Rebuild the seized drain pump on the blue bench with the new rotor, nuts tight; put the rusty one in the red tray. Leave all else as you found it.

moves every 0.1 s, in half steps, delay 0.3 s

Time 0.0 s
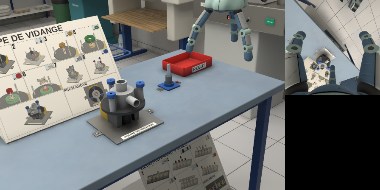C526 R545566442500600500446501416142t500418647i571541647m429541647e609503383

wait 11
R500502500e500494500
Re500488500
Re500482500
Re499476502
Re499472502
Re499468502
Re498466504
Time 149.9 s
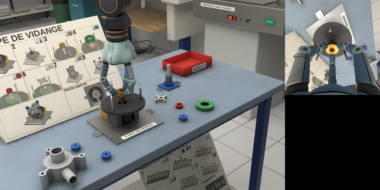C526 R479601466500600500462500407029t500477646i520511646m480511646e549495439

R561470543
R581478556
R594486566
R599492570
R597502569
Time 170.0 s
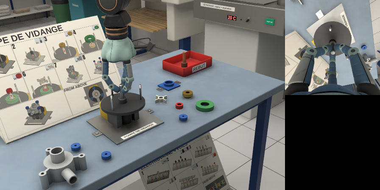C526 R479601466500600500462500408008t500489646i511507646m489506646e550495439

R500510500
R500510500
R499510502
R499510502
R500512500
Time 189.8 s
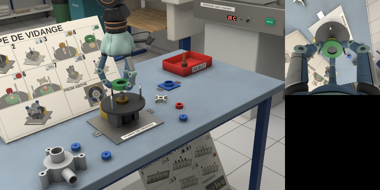C526 R479598465501600500462500407050t500467646i529517646m471517646e551494439

hold
R500502500
R501506498i490494497m510493497
R501510498
R501512498
R500512500
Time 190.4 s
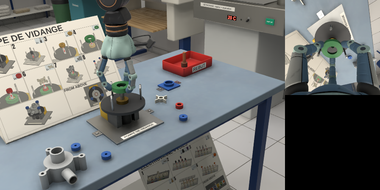C526 R479599466500600500462500407050t500467646i529517646m471517646e551494439

R500512500
R500512500
R500510500
R500510500
R500512500
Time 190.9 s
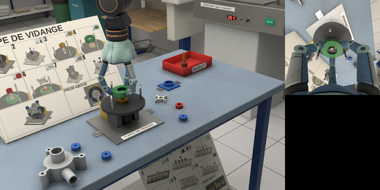C526 R479603465500600500462500407050t500467646i529517646m471516646e550495439

R500512500
R500512500
R500512500
R500510500
R500510500
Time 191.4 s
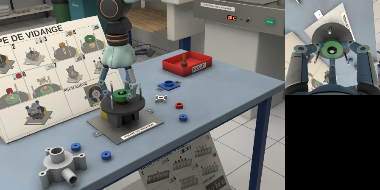C526 R479606465500600500462500407050t500467646i529517646m471516646e549496440

R500512500
R500512500
R500508500
R500504500
hold
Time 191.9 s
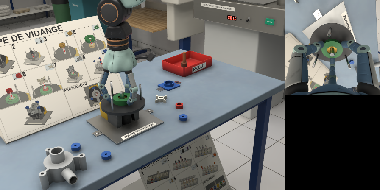C526 R479609465500600500462500407050t500467646i529517646m471516646e547498440

hold
Rt500505499i494496499m506496498
Rt500501500i499499500m501499500
Rt500498500i502501500m498501500
Rt500496500i503502500m497502500
Rt500494500i506503500m494503500
Rt500493500i506504500m494504500
Rt500494500i507504500m494504500
Rt500497500m495503500
Rt500500501m497503500
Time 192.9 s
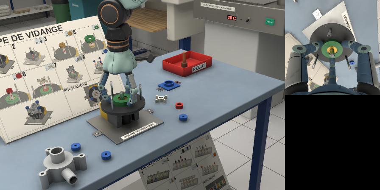C526 R479609465500600500462500407057t500463646i532518646m468518646e547498440

Rt500501500i501501501
Rt500503500i497498500m504498500
Rt500506499i491495499m509494499
Rt500509498i487493498m513492498
R499496502t500509498i488493498m512493498
R500480500t500499501i502501501m497502501
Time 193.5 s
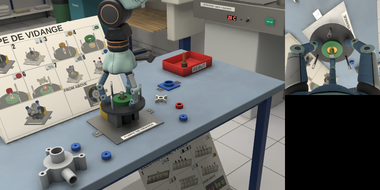C526 R479609465500600500462500407069t500459647i538522646m463522646e547498440

R500462500t500496502i504503502
R500468500i505503501m494503501
Rt500499500i502501500m497501500
Rm499500500
Rm501500500
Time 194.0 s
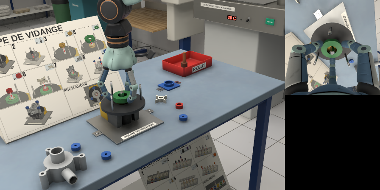C526 R479606465500600500462500407056t500463647i531518646m469518646e549496440

R500490500t500504500i496498500m504498500
R500474500t500501500i499500500m501500500
R510464503t500505499i495497499m505497499
R525462509t500502500i498499500m502499500
R546468520t500504499i496498499m504498499
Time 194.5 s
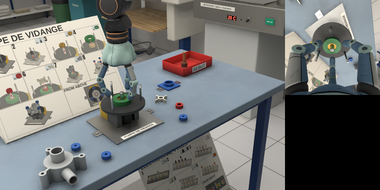C526 R479603465500600500462500407059t500463647i533519646m467519646e549496439

R571480533t500499501i501500501m499500501
R589490540t500499501i501500501m500500501
R601496544i501500501
R603506545
R601522544
